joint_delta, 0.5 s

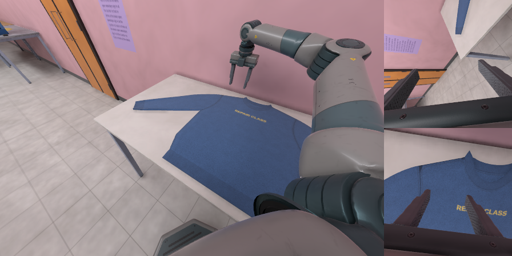R joints 109 57 -106 68 -86 92 -111, 671 -575 940, 5 -9 -99, -85 -52 0, 75. L joints 123 89 -52 135 114 -84 -35, 374 356 1247, 79 -36 -49, -57 -14 -81, 128. Torso joints 577. Base. Head -24 46. Camera 127 -33 1304, 64 -28 -72, -41 -91 0

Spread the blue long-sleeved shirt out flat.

R500501500501500500500500 L569348305457469474697500 B500500500
